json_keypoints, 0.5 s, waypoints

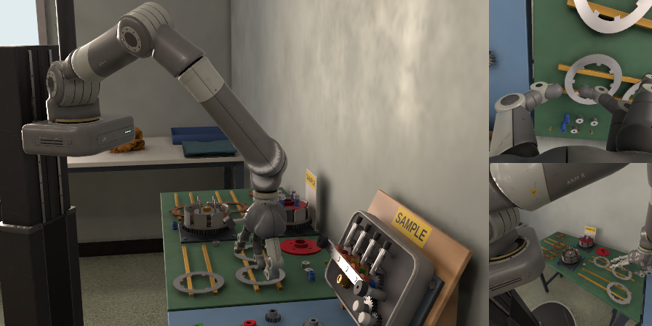R 645 -122 40, -1 3 -100, -59 81 3, 27, tips 0 -26 158, 30 124 157, 0 24 160, -30 124 157. Base. Camera 1012 -1365 594, -31 93 -22, 95 32 -1
{"arm": {"points": [647.0, -125.9, 159.5, 659.3, -141.5, 38.8, 631.5, -103.5, 40.3], "thumb": [0.0, -26.1, 157.7], "index": [30.3, 124.3, 157.3], "middle": [0.0, 24.3, 160.0], "ring": [-30.3, 124.4, 157.0]}, "base": [0.0, 0.0, 0.000]}

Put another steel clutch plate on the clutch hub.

{"arm": {"points": [647.8, -125.0, 129.1, 658.6, -141.2, 8.4, 634.0, -101.5, 9.9], "thumb": [0.0, -26.7, 157.9], "index": [30.3, 124.1, 157.3], "middle": [0.0, 24.0, 160.0], "ring": [-30.3, 125.1, 156.4]}}
